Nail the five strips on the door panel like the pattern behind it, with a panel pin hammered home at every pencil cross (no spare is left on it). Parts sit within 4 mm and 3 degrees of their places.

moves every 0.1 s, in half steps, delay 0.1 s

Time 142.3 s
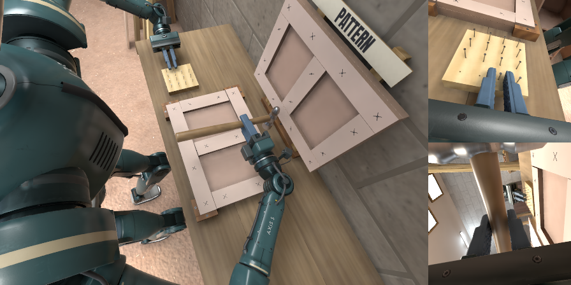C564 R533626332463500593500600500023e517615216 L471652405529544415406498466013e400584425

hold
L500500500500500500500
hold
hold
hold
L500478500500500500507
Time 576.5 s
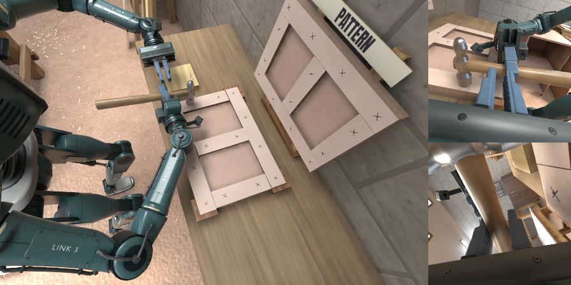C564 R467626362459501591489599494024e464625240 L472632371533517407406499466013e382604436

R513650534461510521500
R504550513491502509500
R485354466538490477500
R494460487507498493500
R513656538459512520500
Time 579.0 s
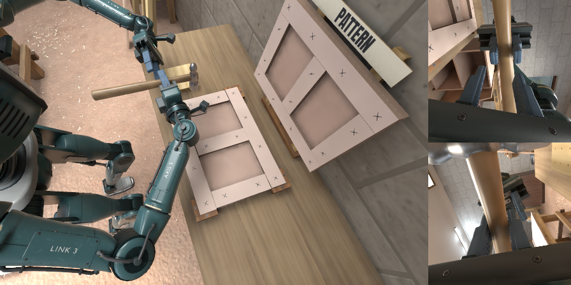C564 R471618365460500592502600501023e466624244 L464622366529503404483402492040e381596439

L509492451488498529500
L514498445
L515498454
L511498465500500500460
L504500482
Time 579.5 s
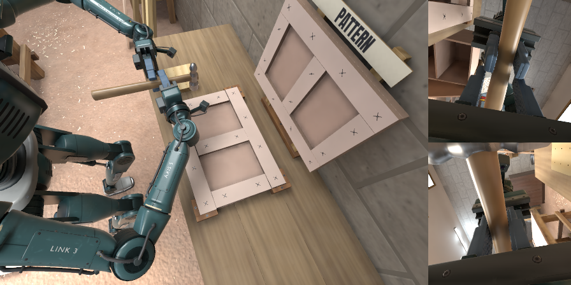C564 R471618365460500592502600501023e466624244 L467620353529501404501400499034e387598437

hold
hold
hold
hold
R500500500500500500511
hold
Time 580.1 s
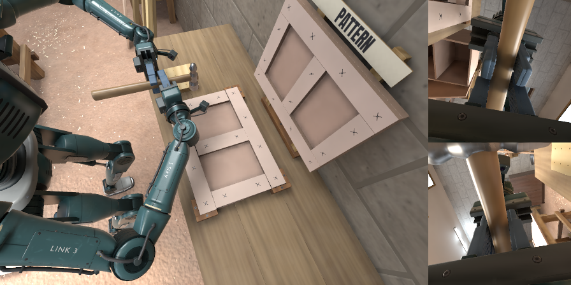C564 R471618365460500592502600501025e466624245 L467620352529501404501400499026e387598437

hold
hold
hold
hold
R508502499
R523500497500506502500
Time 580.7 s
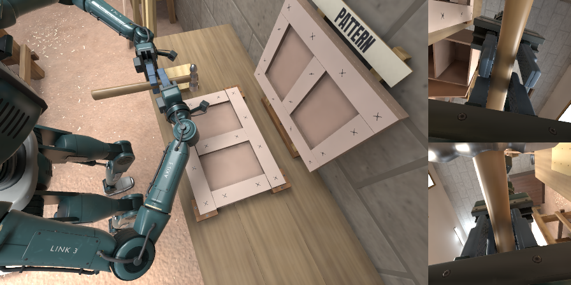C564 R472618365460500592503600501034e466624245 L467620352529501404502400500026e387598437

R535500497499510504500
R541500498497512506500
R540500500497512506500
R536500499499510504500
R524500499500508502500
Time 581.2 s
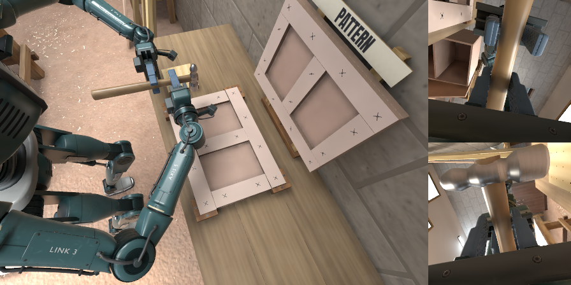C564 R481618365468500595499600499034e467623244 L467620352529501404502400500026e387598437

R512500500
hold
hold
R498500500500500500466
hold
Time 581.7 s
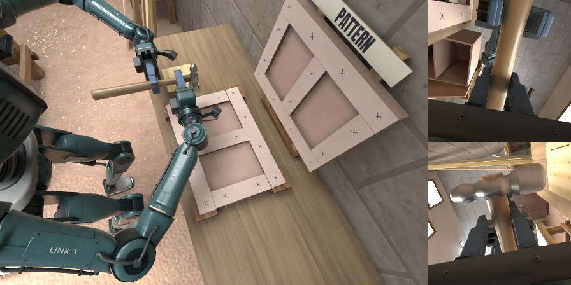C564 R484618365471500596498600499034e467623244 L467620352529501404502400500026e387598437

hold
hold
hold
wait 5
R498494500
hold
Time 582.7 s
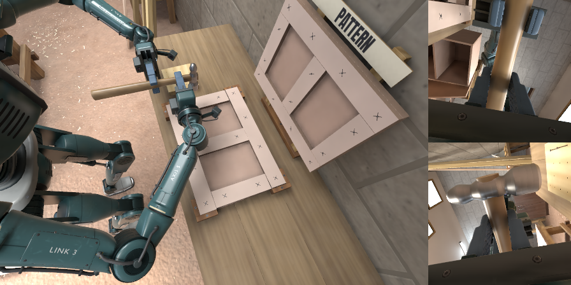C564 R484618364471501596498600499023e467623244 L467620352529501404500400500026e387598437

hold
hold
L500502500500500500514
hold
hold
hold
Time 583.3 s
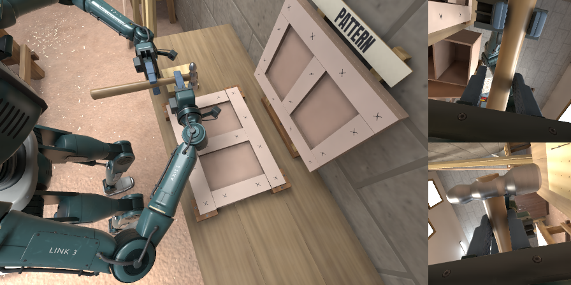C564 R483618364471500596498600499023e467623244 L467620352529500404500400500040e387598437

L496500512e495488505
L489500535
L480498558505500495505
L467498574514502486500
L459496575528506472500
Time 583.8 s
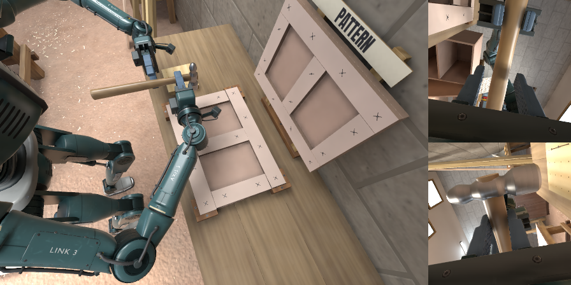C564 R484618364471501596498600499023e467623244 L463620363529504404495400495045e380594440

L455496560540510459500
L455494548547512450500
L455494546548512448500
L457494546548512446500
L457496548550512446500
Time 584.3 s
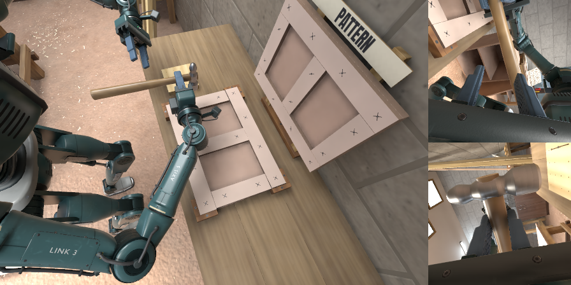C564 R484618364471501596498600499023e467623244 L450618379528534410448427456045e364585442

L457494548550510448500
L459494549548510448500
L461492547547512450500
L463492547545512452500
L468492540538508457500
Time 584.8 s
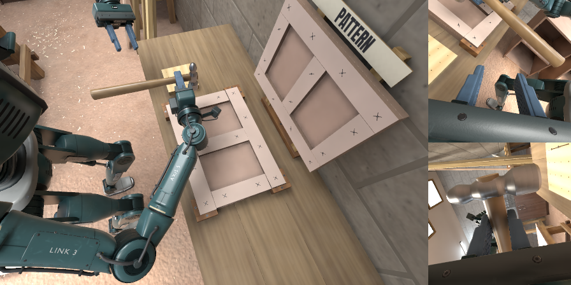C564 R484618364471501596498600499023e467623244 L440617391539553425422477442045e344577439

L475494533531506466500
L485496518519504480500
L493498507
L498500502502502498500
hold
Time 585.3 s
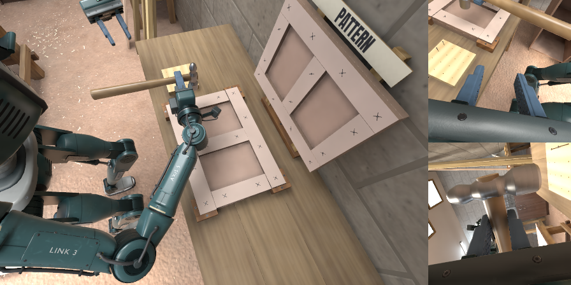C564 R484618364471501596498600499023e467623244 L436616396547557433418500443045e336575436

hold
B502498498
B510493494
B520486487
R504500499 B530478481
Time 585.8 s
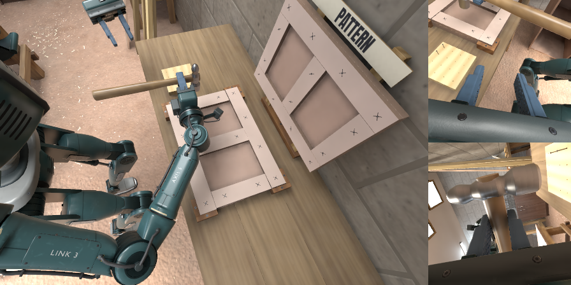C564 R489618361473501596498600499023e470623241 L442616393545557432416500445045e344575436

B537472476
B543468473
B545466471
B543467472
B540470474
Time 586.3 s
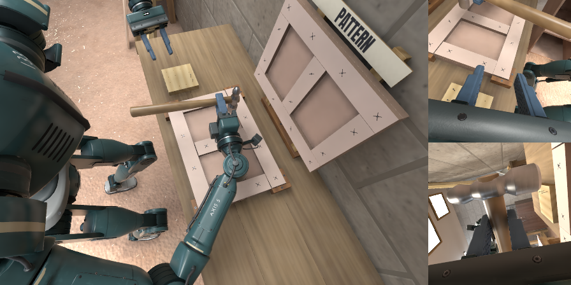C564 R521618340483501598498600499023e490623222 L478616377538558428411500454045e383575429

B535474477
B527480482
B517487489
hold
hold
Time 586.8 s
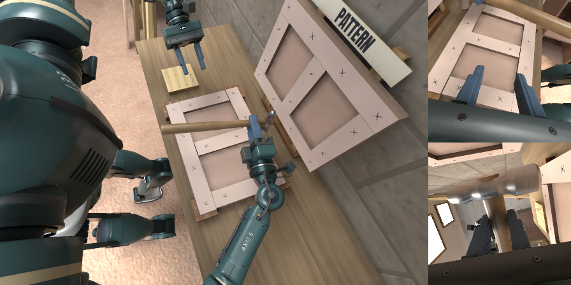C564 R537618327488500599498600499023e500623211 L496616366534558426409500459045e405575424

hold
R500498500502500500500
hold
hold
hold
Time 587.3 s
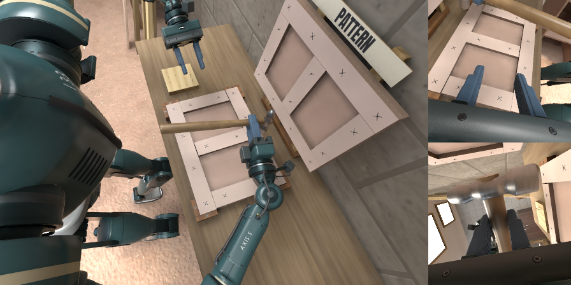C564 R537618327488500599498600500023e499623212 L496616366534558426409500459045e405575424

R499500494493494495500
R498504486483488492500
R499506480474482486500
R495508475468478483500
R498506471464478481500
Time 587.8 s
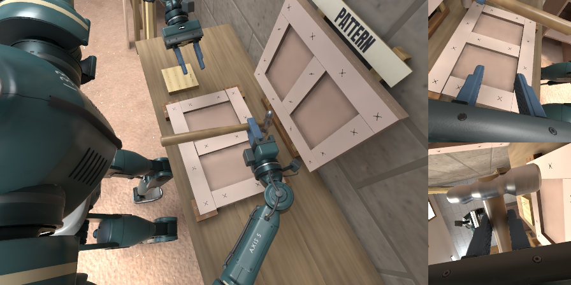C564 R536620323476520595508598482023e505614210 L496616366534558426409500459045e405575424

R498508469464478481500
R499508467464476481500
R501508466464476481500
R501506466464476481500
R501506466462476481500
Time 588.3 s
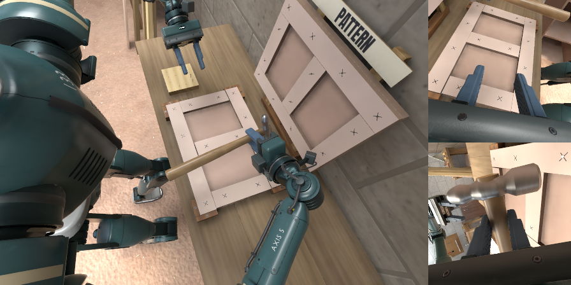C564 R536622314464555575532583455023e512598211 L496616366534558426409500459045e405575424

R500506468464476481500
R503506466464474481500
R504506460464474481500
R504504456467472479500
R503502448473468480500
